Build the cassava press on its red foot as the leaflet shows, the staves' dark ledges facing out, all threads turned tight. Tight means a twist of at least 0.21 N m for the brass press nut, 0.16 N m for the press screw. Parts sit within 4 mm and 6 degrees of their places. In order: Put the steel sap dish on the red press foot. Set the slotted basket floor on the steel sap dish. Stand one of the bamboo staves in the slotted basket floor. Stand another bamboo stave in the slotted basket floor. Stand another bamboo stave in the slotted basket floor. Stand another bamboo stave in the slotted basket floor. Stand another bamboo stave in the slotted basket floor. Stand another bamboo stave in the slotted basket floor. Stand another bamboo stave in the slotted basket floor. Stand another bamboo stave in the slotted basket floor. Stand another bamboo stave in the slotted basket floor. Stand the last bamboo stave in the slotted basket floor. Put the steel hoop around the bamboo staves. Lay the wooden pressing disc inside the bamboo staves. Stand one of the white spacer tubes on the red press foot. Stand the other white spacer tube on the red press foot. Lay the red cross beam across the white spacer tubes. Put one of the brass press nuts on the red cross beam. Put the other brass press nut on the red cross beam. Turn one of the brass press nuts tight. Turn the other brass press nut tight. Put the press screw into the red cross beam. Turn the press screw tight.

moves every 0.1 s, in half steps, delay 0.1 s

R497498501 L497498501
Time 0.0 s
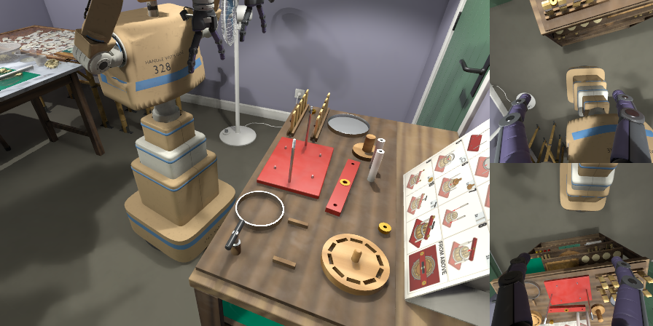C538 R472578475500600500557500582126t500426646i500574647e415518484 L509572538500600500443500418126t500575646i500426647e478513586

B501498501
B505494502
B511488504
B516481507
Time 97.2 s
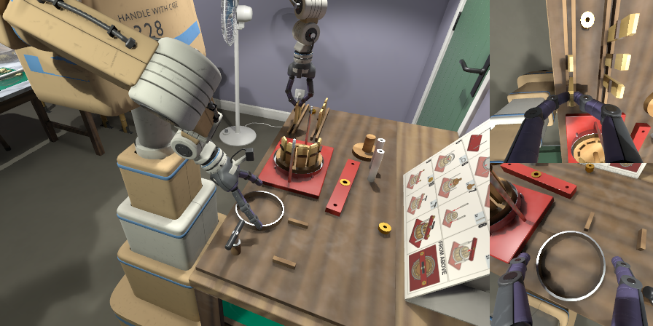C538 R509634378564577497496500400126t500425646i500574647e477540336 L548617487501600499593499463002t500509645i500491646e528518528

L473426424
L464452399e531472415
L459476384e532482396
L458492386
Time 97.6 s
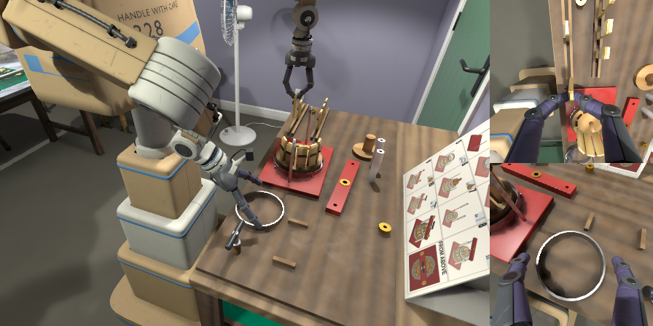C538 R509634378564577497496500400126t500425646i500574647e477540336 L542603469501600500593499462002t500509645i500491646e532511518

L458500387499502502500
L458504386
L457514383
L461522395
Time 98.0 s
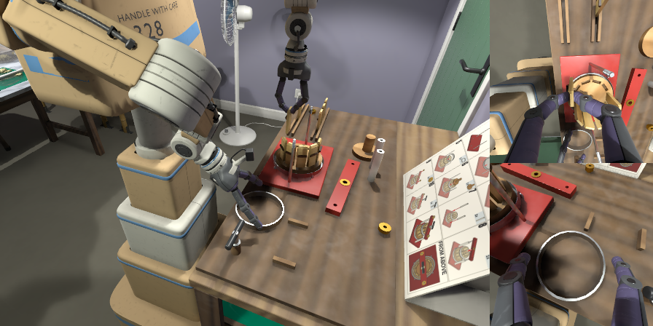C538 R509634378564577497496500400126t500425646i500574647e477540336 L534604443500600501592500461002t500509645i500491646e536511494

L474528433
L488530476
L497520497
hold
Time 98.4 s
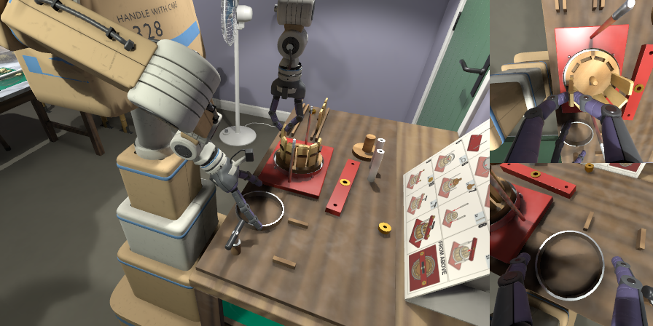C538 R509634378564577497496500400126t500425646i500574647e477540336 L529611431500600501592501461002t500509645i500491646e535517478

hold
hold
hold
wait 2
L498498504
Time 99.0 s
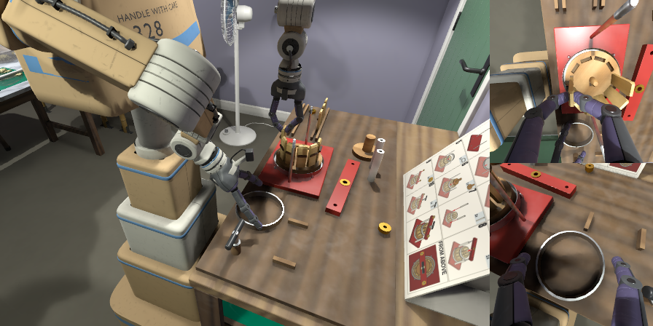C538 R509634378564577497496500400126t500425646i500574647e477540336 L529611431500600500592500461002t500509645i500491646e535517478

hold
hold
hold
L498496499501500503500
L501496498503500503500
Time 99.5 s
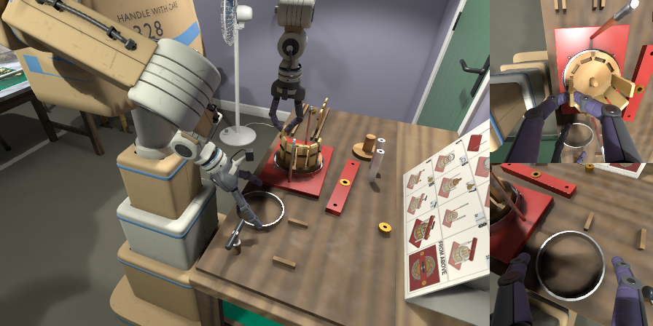C538 R509634378564577497496500400126t500425646i500574647e477540336 L529611431500600500592500461002t500509645i500491646e535517478

L501500498503498503500
L498504499
L497506501
L497508501
